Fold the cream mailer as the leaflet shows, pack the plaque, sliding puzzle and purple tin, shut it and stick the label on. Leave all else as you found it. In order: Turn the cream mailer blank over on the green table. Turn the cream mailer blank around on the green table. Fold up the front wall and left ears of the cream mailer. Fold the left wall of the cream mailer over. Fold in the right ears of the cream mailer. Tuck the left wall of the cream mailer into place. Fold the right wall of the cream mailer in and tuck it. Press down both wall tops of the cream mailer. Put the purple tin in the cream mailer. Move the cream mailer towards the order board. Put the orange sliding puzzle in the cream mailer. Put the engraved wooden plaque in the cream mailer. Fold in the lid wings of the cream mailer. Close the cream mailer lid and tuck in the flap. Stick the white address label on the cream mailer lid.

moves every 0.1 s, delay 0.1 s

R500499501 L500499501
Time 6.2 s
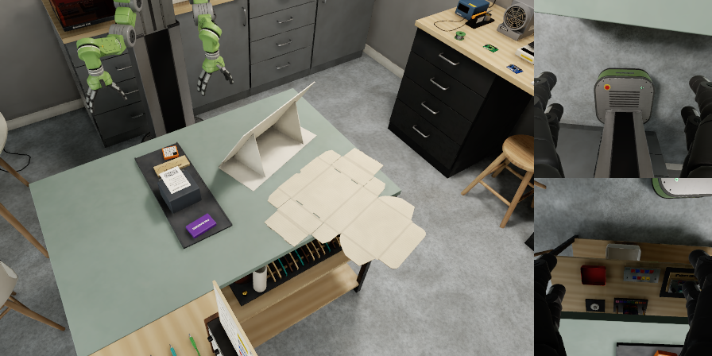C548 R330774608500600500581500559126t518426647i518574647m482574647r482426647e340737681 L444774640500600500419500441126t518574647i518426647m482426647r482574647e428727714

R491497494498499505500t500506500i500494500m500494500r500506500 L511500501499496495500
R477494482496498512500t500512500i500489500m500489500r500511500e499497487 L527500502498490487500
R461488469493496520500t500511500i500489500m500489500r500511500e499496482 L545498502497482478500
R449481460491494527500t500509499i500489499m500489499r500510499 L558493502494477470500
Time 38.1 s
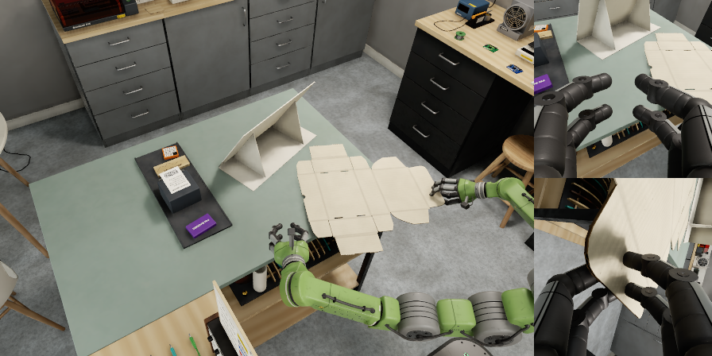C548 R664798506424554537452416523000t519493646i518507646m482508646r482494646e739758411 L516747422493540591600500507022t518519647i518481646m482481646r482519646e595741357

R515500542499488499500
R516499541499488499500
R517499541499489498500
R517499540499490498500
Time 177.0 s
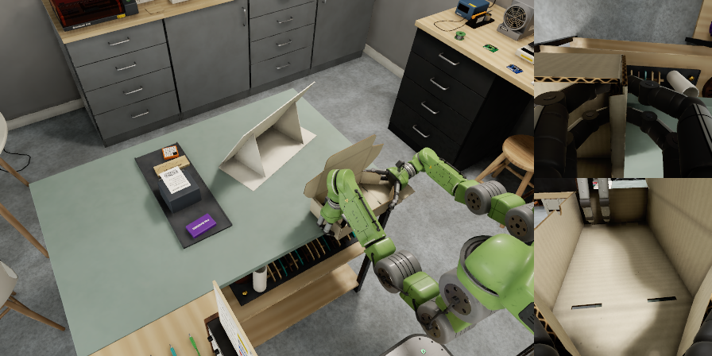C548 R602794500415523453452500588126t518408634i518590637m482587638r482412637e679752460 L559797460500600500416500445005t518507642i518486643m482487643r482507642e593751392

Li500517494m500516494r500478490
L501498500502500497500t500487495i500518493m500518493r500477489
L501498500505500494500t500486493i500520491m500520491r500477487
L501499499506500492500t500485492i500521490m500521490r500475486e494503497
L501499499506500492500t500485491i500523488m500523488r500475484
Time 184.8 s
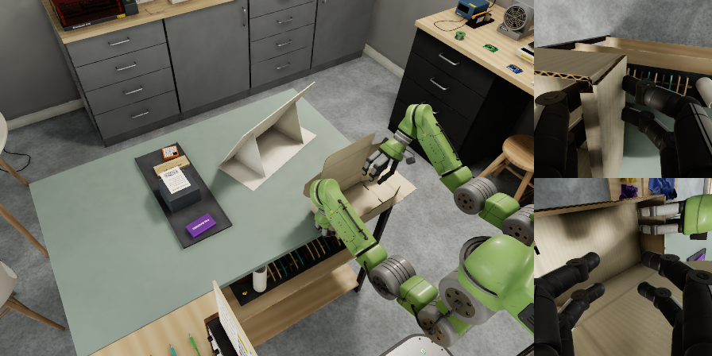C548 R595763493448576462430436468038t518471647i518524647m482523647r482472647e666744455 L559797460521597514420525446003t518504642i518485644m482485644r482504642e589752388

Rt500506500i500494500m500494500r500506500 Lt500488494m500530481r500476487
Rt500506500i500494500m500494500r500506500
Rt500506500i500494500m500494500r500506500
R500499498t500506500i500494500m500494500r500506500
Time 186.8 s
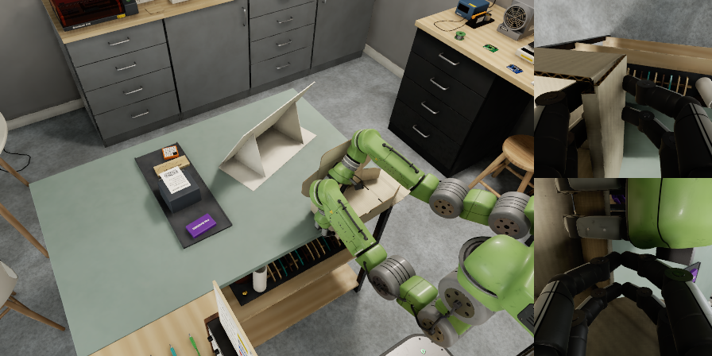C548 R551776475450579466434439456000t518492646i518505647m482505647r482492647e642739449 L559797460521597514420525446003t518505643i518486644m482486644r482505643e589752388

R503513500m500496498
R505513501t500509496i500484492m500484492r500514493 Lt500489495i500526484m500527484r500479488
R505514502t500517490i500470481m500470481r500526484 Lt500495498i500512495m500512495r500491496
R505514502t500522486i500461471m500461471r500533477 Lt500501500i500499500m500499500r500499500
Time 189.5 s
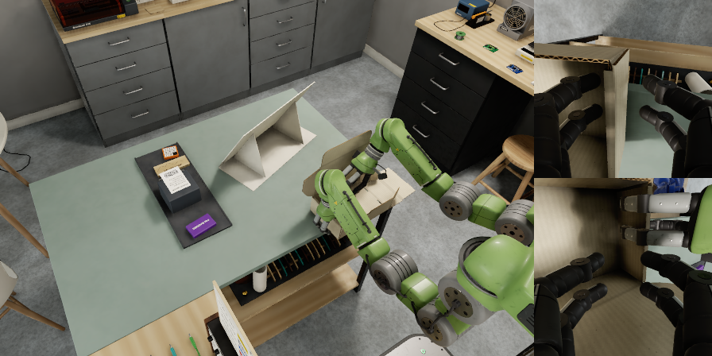C548 R574770484450581468433441455039t518473647i518528646m482528646r482472646e654746451 L559787460512599509418515445041t518527646i518470647m482470646r482527646e590746391

R535496515491511494500e509500508 L509472523500500505500t500510501i500492500m500492500r500510500e504477517
R525500511485518493500 L514485536502500508500t500513500i500488499m500488500r500513500
R520501508481522492500 L518493544503500510500t500510500i500490500
R519501507480523492500 L519498545503500510500
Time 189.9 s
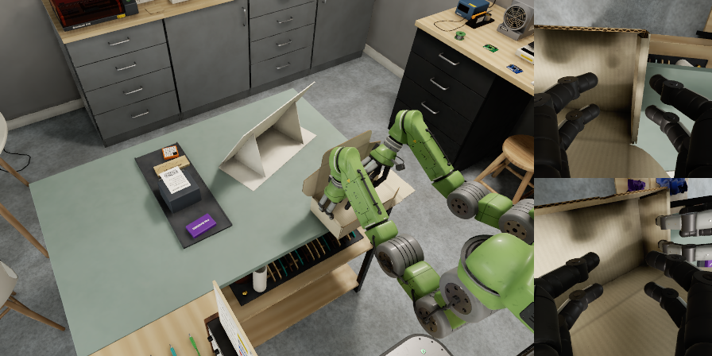C548 R589768490451580465423441474045t518469647i518530646m482531646r482470646e662748454 L562775470502600507417506444055t518536647i518465647m482465647r482535647e592737398

R518501506480524492500 L513517533
R517501506481524492500 L505538519502500502500
R516501506481524492500 L500549509
R515501505481524492500 L498549504
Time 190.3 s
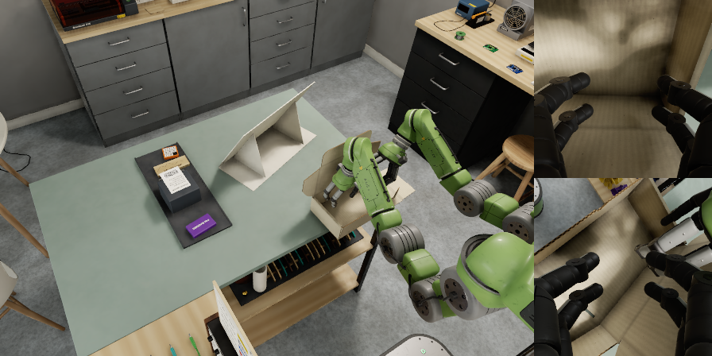C548 R597769493446575461416449518045t518469647i518531646m482531646r482470646e667747455 L568782484494599509417500444066t518541646i518459647m482460646r482541647e595739407

R516501505481523492500 L499537501
R517501505481523493500 L500524499501500501500
R517501506481524493500 L500518499
R517502506480524492500 L500520497
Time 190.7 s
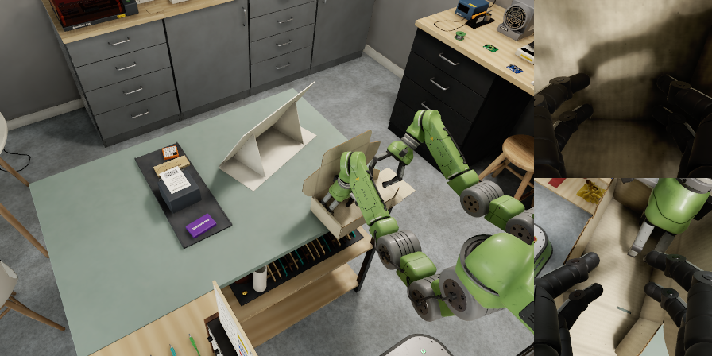C548 R603769496440569460425469558045t518469647i518531646m482531646r482470646e673748454 L567797486493599511417500444065t518541646i518460646m482460646r482541647e595746406

R515502507480523492500 L500521497
R516504509481523494500
R526505515483523500500 Li500498502
R535506522486523507500 Lt500498501i500497502
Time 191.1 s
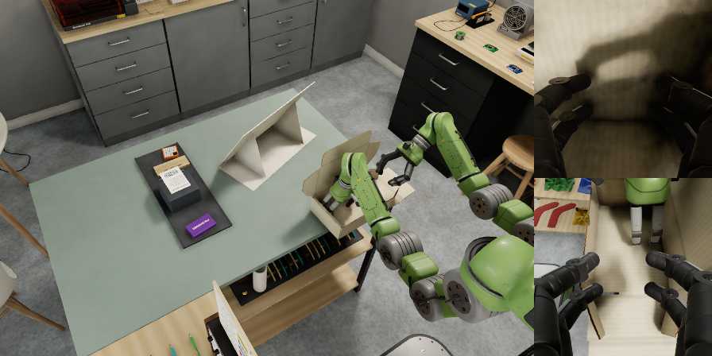C548 R611770498433564463448496585045t518469647i518531646m482531646r482470646e679749453 L567797486493599511417500444066t518542646i518461645m482460646r482541647e595745407

R532511533489520509500 Lt500498502i500497503
R522518542491516508500
R512524547493513506500 Li500496503
R505529543494511505500 Lt500497501i500496503
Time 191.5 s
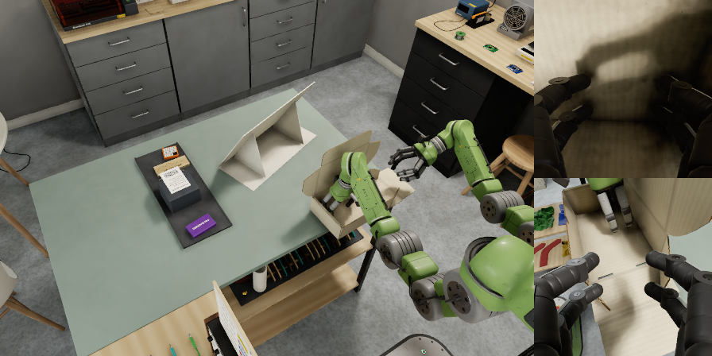C548 R623773511418550474474508596045t518469647i518531646m482531646r482470646e688753453 L567797486493599511417500444066t518542646i518461645m482460646r482541647e595745408

R493534524495510505500 Li500495503
R479537503496509504500
R462529491498506502500
R452515490 Li500494503
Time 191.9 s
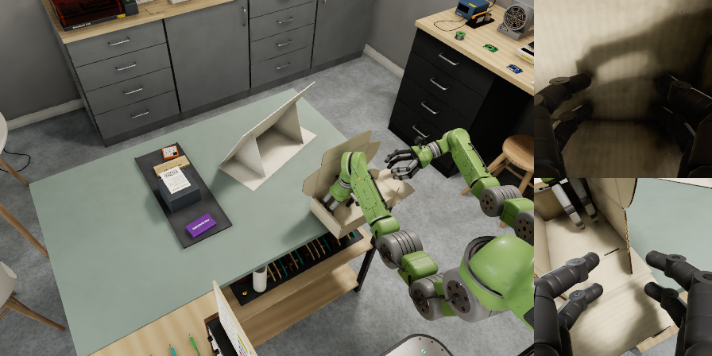C548 R622787522411542482488515598045t518469647i518531646m482531646r482470646e689755457 L567797486493599510417500445065t518542647i518461646m482460646r482541647e595745408

R465505494501501500500 Lt500497501i500494503
R485502497 Lt500497501
Li500494503
R498501501
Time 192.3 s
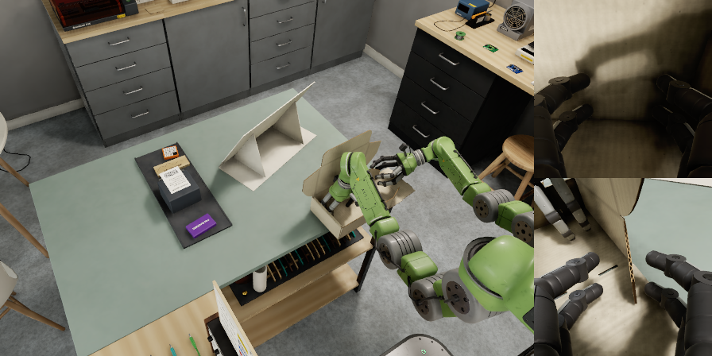C548 R609790519410541485490515598045t518469647i518531646m482531646r482470646e685757455 L567797486493599511417500445065t519541647i518459646m482460646r482541647e595745408

hold
R498501498 Lt500497500
R501501484500499500500
R503501469500497501500 Li500493503
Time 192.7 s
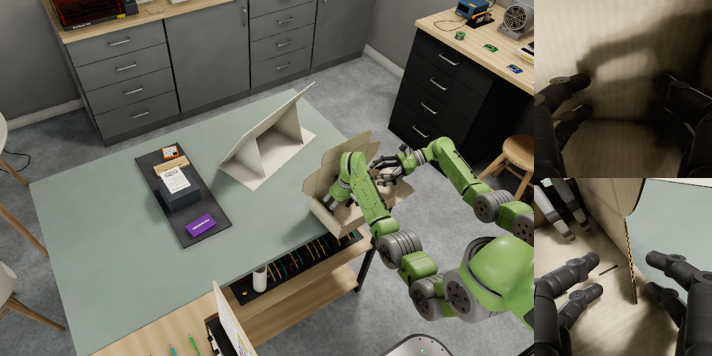C548 R609790519410541485490515598045t518469647i518531646m482531646r482470646e685757455 L567797486493599511417501445065t519541647i518460647m482460646r482541647e595745407

R500502466502493503500
R495502472503490504500
R491502478504490504500 Li500493502
R488503480504492504500 Lt500498500
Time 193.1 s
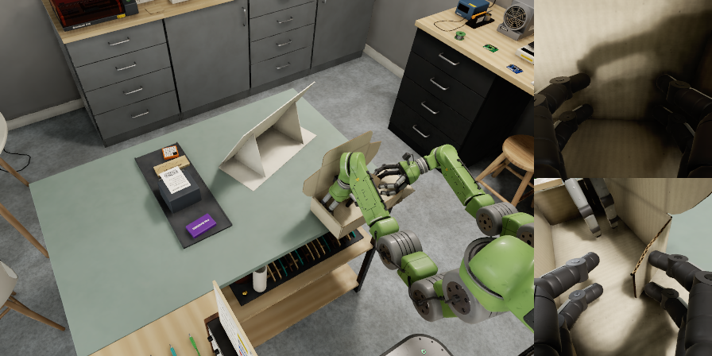C548 R609790506410539479482511598048t518469647i518533647m482531646r482470646e686762446 L567797486494599511417501445065t519541647i518460647m482460646r482541647e595745407

R482502481503495503500i500497500r500499501
R477503482503498502500 Li500492502
R474502486i500497500
R474502492
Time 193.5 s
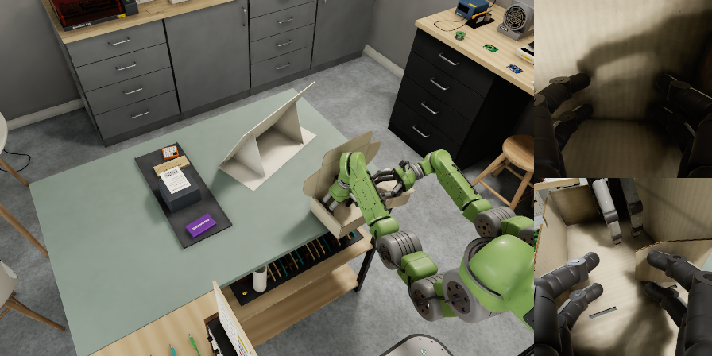C548 R603791498411536474474505596046t518469647i518531647m482531646r482470647e684764442 L567797486494599511417501445065t519541646i518460647m482460646r482541647e595745407

R476502499r500497500
R479501507
R483501511i500501500r500500499 Li500492502
R488502511
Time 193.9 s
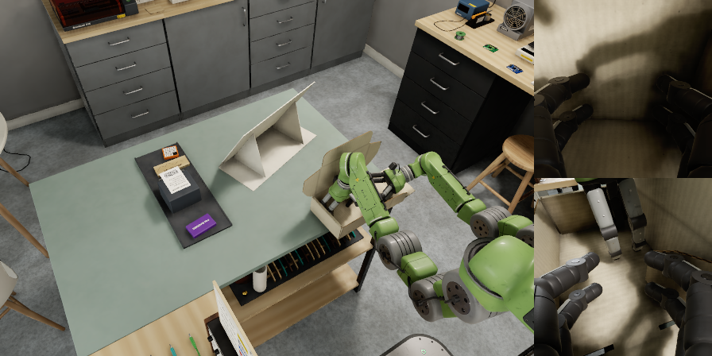C548 R593791496410536474473504596043t518469647i518529646m482531646r482468647e680763443 L567797486494599511417501445065t519540646i518459647m482460646r482541647e595745407

R494501508500500500500i500502500
R500501505i500503500 Lt500499501
R511501498
R523501494i500503500 Li500492502
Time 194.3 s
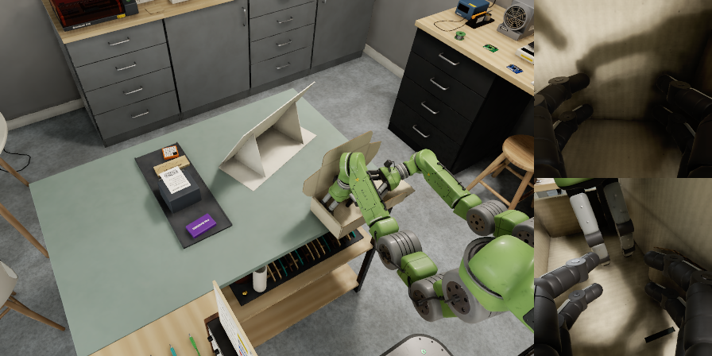C548 R591791499410536474473504596044t518469647i518529646m482531646r482469646e678761446 L567797486494599511417501445065t519540646i518459647m482460646r482541647e595745407

R532501496499500500500i500503500
R536501505498501499500
R538500525495505496500i500501500 Lt499500501
R540499541493509494500i500499500
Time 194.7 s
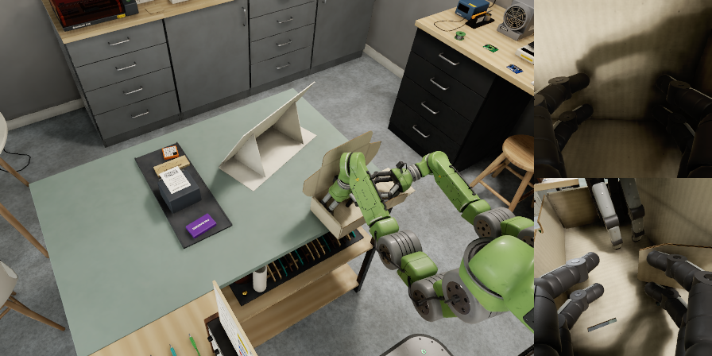C548 R603791498410536474475505597047t518469647i518532646m482531646r482471646e684764442 L567797486494599511417501445065t519540646i518459647m482460646r482541647e595745407

R542498540497505495500
R544499526502497497500
R544499507504493499500 Lt500500501
R542500491505492499500
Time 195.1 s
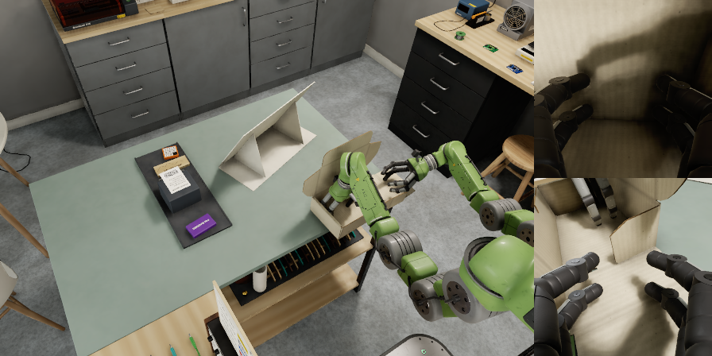C548 R621790511411540478480510597046t518469647i518531646m482531646r482469646e690759450 L567797486494599511417501444065t518541647i518459646m482460646r482541647e595745407

R539502478505492499500 Li500491502
R535503469504492499500
R527504461503493499500
R519505456502494500500
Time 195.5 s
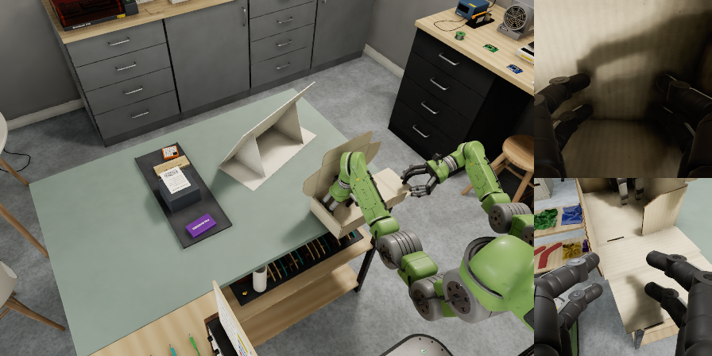C548 R639790503414543472470504595046t518469647i518531646m482531646r482469646e696761445 L567797486494599511417501445065t518541647i518460647m482460646r482541647e595745407

R510505454502495500500 Li500490501
R501504456501496500500
R483502461
R470502468 Li500490502
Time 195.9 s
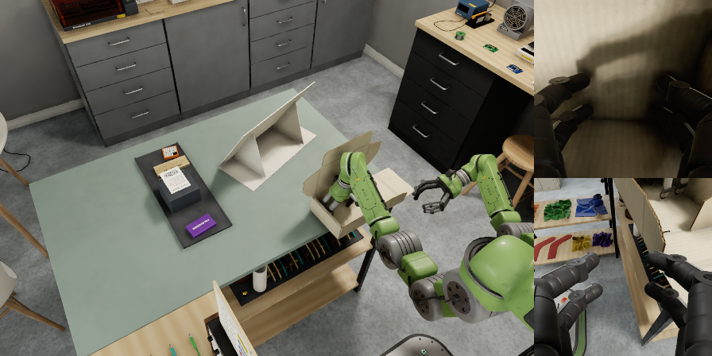C548 R644791485416544469465500594046t518469647i518531646m482531646r482469646e697765428 L567797486493599511417500444065t518541647i518459646m482460646r482541647e595745408

R476501481 Lt500501500
R489501493
Li500490502
hold
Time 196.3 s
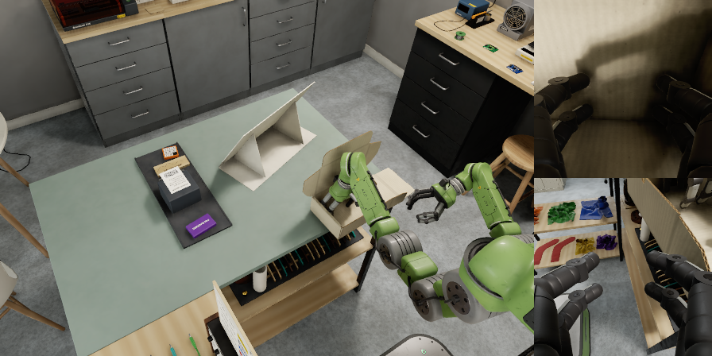C548 R636791475416544467464500593046t518469647i518531646m482531646r482469646e696767420 L567797486493599511417501444065t518541646i518459646m482460646r482541647e595745408

hold
hold
R498502502 Li500489502
R497503503 Lt500501501
R496503504
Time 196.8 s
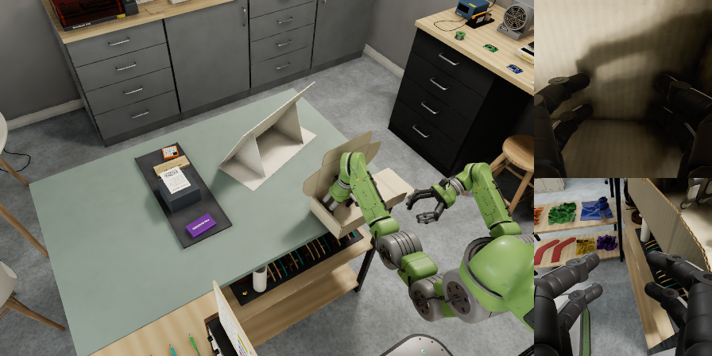C548 R636791476416544467464501593046t518469647i518531646m482531646r482469646e696767420 L567797486494599511417501445065t518541646i518459646m482460646r482541647e595745407

hold
hold
hold
R497501501
R495501503
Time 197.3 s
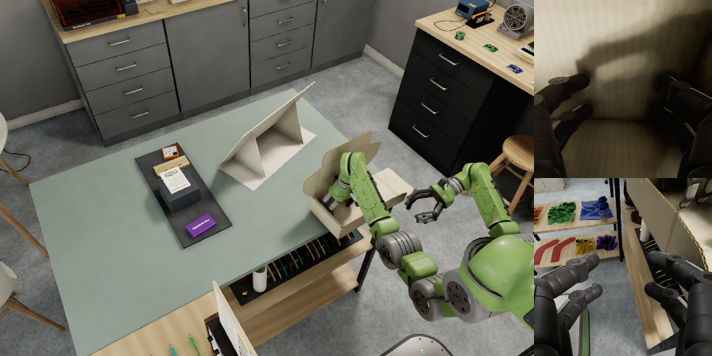C548 R636792476416544467464501593046t518469647i518531646m482531646r482469646e696767421 L567797486493599511417501445065t518541646i518459646m482460646r482541647e595745407

R490501511 Li500488503
R484501520
R479501525 Lt500501502
R475501524
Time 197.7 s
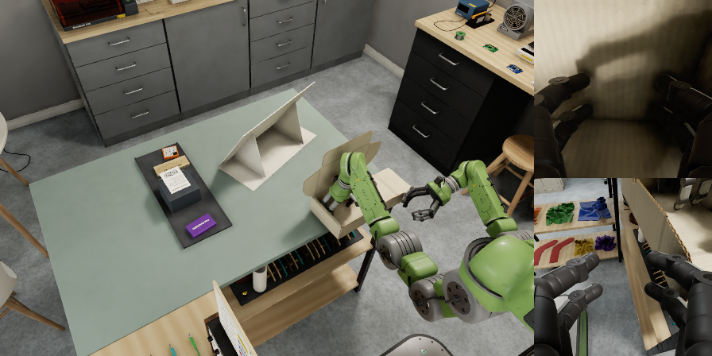C548 R632792480416544467463501593046t518469647i518531646m482531646r482469646e695766425 L567797486494599511417501445065t518541646i518459647m482460646r482541647e595745407

R473501519
R472501514 Lt500502501
R471501507i500504501 Lt500502500
R471501501e491502503 Li500487501
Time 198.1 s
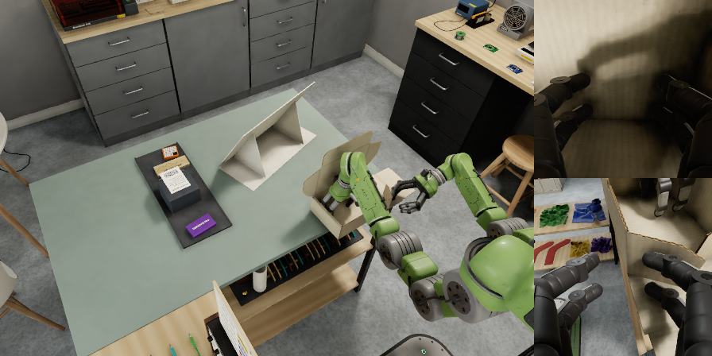C548 R622792488417544467463501593042t518469647i518527645m482531646r482469646e691765434 L567797486493599511417501445065t518541648i518460647m482460646r482541647e595745407

R475501493i500505501e494505495
R480501487i500503501e497506489
R487500483i500502501e500505485 Li500487501
R492501481e502505484
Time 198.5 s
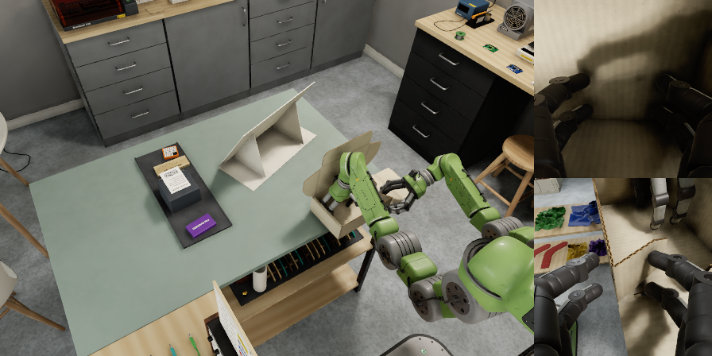C548 R612792486416544467464501593048t518469647i518533647m482531646r482469646e688766434 L567797486494599511417501445065t518541647i518459647m482460646r482541647e595746407

R497502480e504505482 Li500487501
R500502481i500498500e505505482
R502502484e505505485
R502501490i500497499
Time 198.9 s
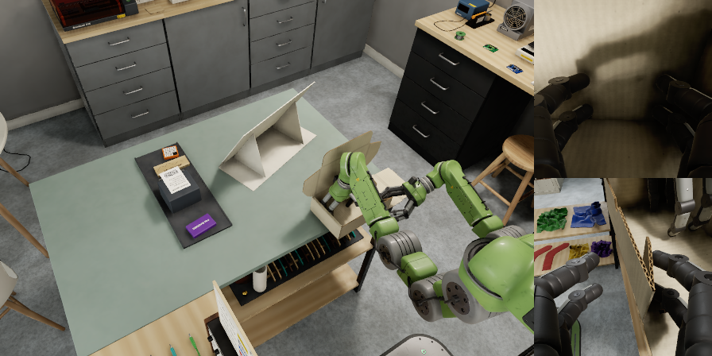C548 R611792477416544467464500593049t518469647i518534647m482532646r482469646e689768426 L567797486494599511417501445065t518540647i518459646m482460646r482541647e595746408

R499502503m500495500 Lt500503500
R497502516i500495499m500492500
R506502528m500492499
R519501534i500499500
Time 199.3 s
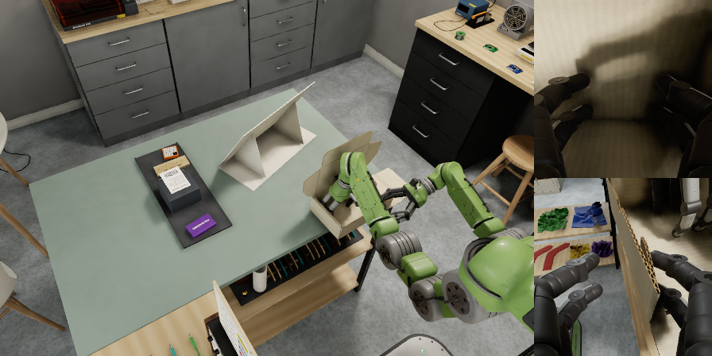C548 R611792477416544467464500593047t518469647i518532647m482533647r482469646e689768426 L567797486494599511417501445066t518541646i518459646m482460646r482541647e595746407

R532501536i500499500m500499500 Lt500503501i500487502
R537501534m500502501
R525501523
Rm500501500
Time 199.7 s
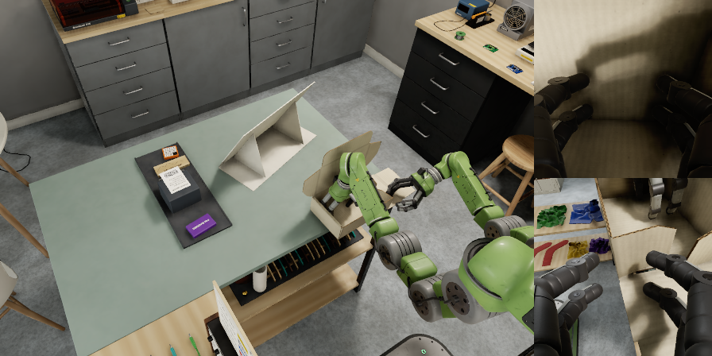C548 R623792491416544467464501593046t518469647i518531647m482530647r482469646e691765437 L567797486494599511417501445066t518541646i518459646m482460646r482541647e595746407

R499501502
Lt500503502i500486502
hold
hold
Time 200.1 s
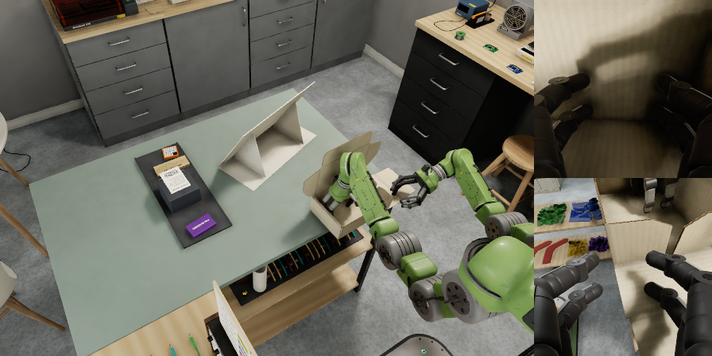C548 R626792493416544467464501593045t518469647i518531647m482531647r482469646e691764439 L567797486494599511417501445065t518541646i518459646m482460646r482541647e595746407

R497498503505495499500t500504499i500497500m500497500r500502500
R495495505512489499500t500509499i500491500m500492500r500508500
R494491507518483500500t500512500i500488500m500488500r500511501
R493489508521479500500t500505500i500495500m500493500r500511500 Lt500504500i500485501
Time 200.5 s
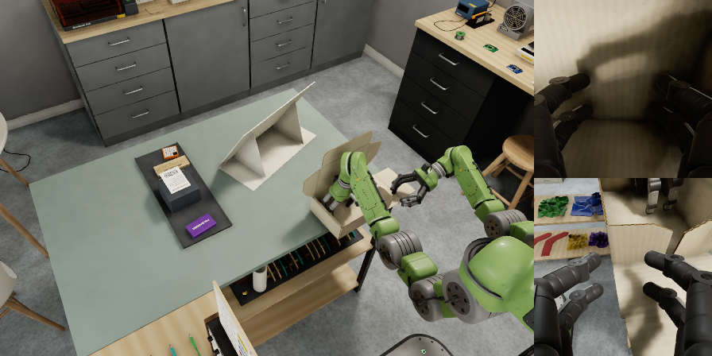C548 R625791494419547465457493590039t518473646i518528647m482528647r482471646e690762441 L567797486493599511417500445065t518541647i518459647m482460646r482541647e595746408

R493487509522478499500t500504500i500495500m500495500r500505500
R492487508523477499500t500503499i500496499m500496499r500504499
R493488508523477499500t500510497i500486496m500487496r500512496
R493488508523478500500t500502500i500497499m500497499r500503499
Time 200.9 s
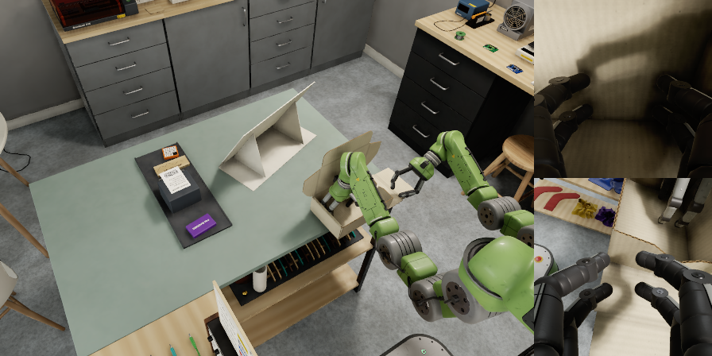C548 R623786496432560458432469566023t518481646i518520647m482520647r482481646e685756449 L567797486494599511417501445066t519541647i518459646m482460646r482541647e595746407

R493487507523478500500t500507498i500489496m500489496r500511496
R492487507523478499500t500496502i500505502m500505502r500495502
R492488508523478499500e487487505
R493489507523478500500
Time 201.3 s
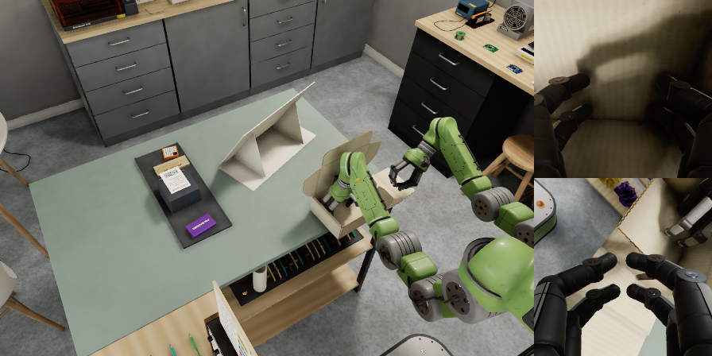C548 R621780499446575461416453527008t518487645i518511644m482511644r482489644e680751453 L567797486494599511417501445066t519541647i518459646m482460646r482541647e595746407

R493488507523478500500 Li500485502
R494488506523478500500 Lt499504501
R500489507520481501500i500501500 Li500484502
R509492506516486504500
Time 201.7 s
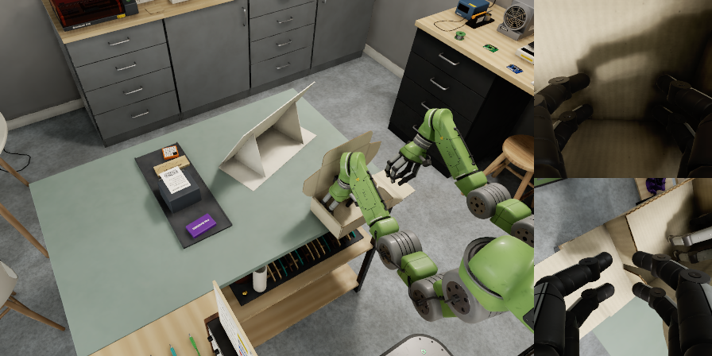C548 R619775502457586473414452483019t518482647i518517646m482517646r482483646e675748454 L567797486494599511417501445066t519541646i518459646m482460646r482541647e595745407

R528496506507497512500 Li500484501
R547501505498507519500
R558506505492512523500
R558511505491512523500 Lt500505501
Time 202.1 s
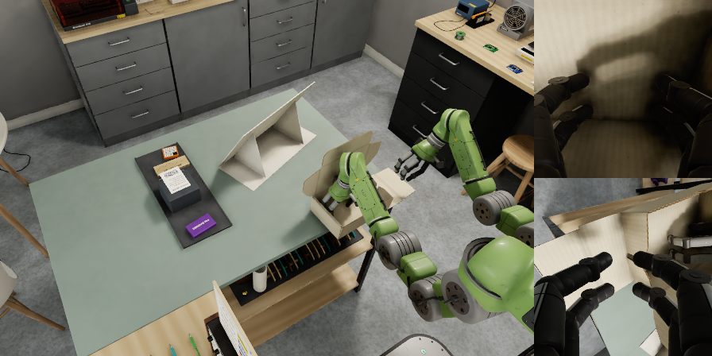C548 R630773504446582482423443471020t518482647i518518646m482518646r482482646e684754449 L567797486494599511417501444065t518540647i518459647m482460646r482541647e595745407

R552524506492510520500
R544537506494508517500
R539545506496506515500
R535549506497506514500 Lt500505501
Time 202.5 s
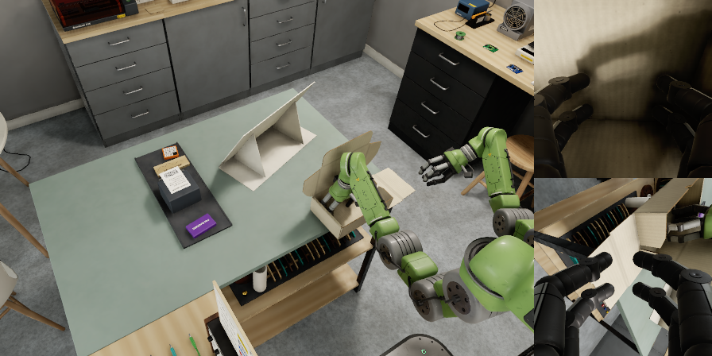C548 R652781505421560485441420487020t518482647i518518646m482518646r482482646e699763441 L567797486494599511417501444066t518541647i518459646m482460646r482541647e595745407

R521552503497505513500
R503553498497505513500
R483548494498504512500
R469539492499503510500
